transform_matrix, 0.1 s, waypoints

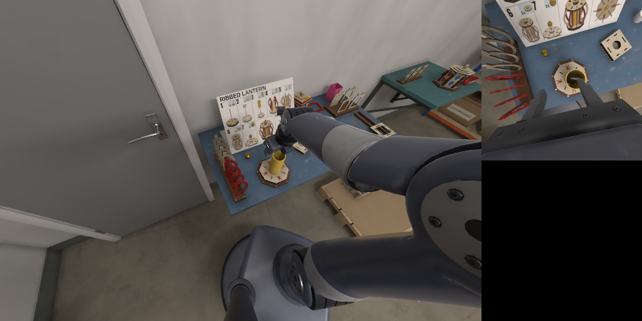R 409 187 228, 31 17 -94, 70 -71 10, 64. Base. Camera 6 178 717, 52 19 -83, 35 -94 0
matrix: 0.644 0.700 0.309 0.409 0.687 -0.707 0.168 0.187 0.336 0.104 -0.936 0.228; gripper: 0.064
base: 0.000 0.000 0.000

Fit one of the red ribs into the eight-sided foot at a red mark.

matrix: -0.018 0.976 0.215 0.337 0.988 -0.015 0.151 0.235 0.151 0.215 -0.965 0.219; gripper: 0.058
base: 0.000 0.000 -0.001
